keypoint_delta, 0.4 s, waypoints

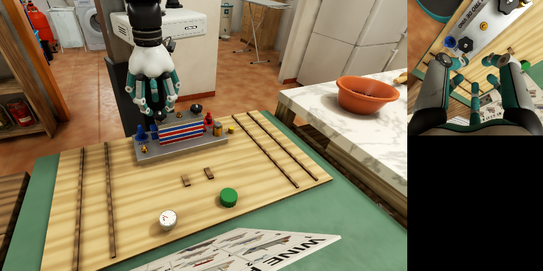R -114 278 468, -1 100 0, 26 1 -97, 51, tips 0 -34 147, 32 -10 147, 20 27 146, -20 27 147, -32 -10 146. Base. Camera 481, 2 63 78, 100 -3 0

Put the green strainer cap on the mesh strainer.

R606551416488501497515500498t500500500i500499500m500500500r500500500l500500500
